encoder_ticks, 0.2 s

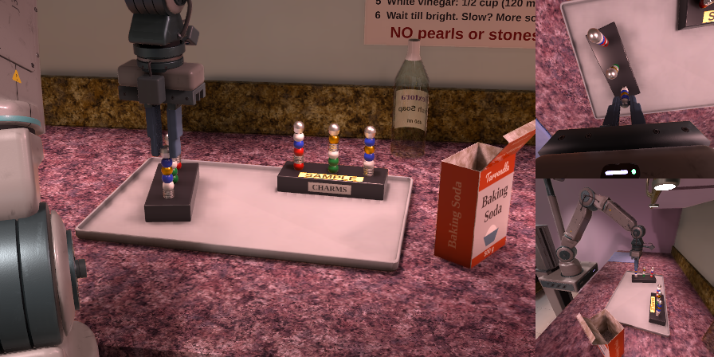R joints -24 29 -31 101 17 56 -6, 563 6 110, 0 0 -100, -14 -99 0, 17. Torso joints 543. Base. Camera -440 -298 494, 91 14 -39, 15 -99 -1
1777,2373,1699,3193,2244,2681,1981,17,543,0,0,2048

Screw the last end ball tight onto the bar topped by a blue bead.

1712,2393,1610,3196,2301,2692,2271,14,544,0,0,2048
